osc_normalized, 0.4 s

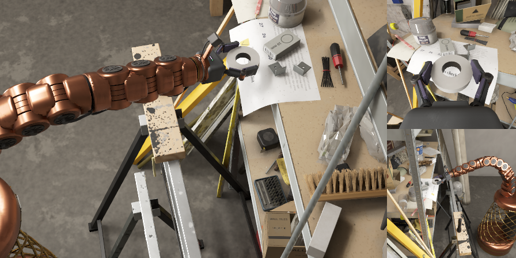R 858 250 1297, 90 35 -25, 37 -93 0, 81. Camera 628 -696 2397, 6 56 -83, 99 -12 -1

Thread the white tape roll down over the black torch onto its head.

[-0.342, 0.388, -0.126, 0.000, -0.002, 0.122, -0.49]
